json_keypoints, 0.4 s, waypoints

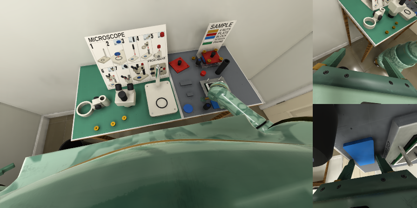R 300 -467 18, 0 -61 -80, 100 0 0, 64. L 201 591 148, 53 -52 -67, -71 -71 -1, 110. Base. Camera 107 -11 619, 39 -8 -92, -19 -98 0
{"right": {"points": [300.2, -394.1, 113.0, 258.0, -466.7, 17.5, 342.1, -466.9, 17.6]}, "left": {"points": [137.5, 653.4, 228.1, 155.4, 544.6, 147.7, 247.2, 636.7, 148.6]}, "base": [0.0, 0.0, 0.000]}

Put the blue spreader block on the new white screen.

{"right": {"points": [300.3, -394.1, 124.7, 265.7, -466.6, 29.1, 334.8, -466.7, 29.2]}, "base": [0.0, -0.1, 0.000]}
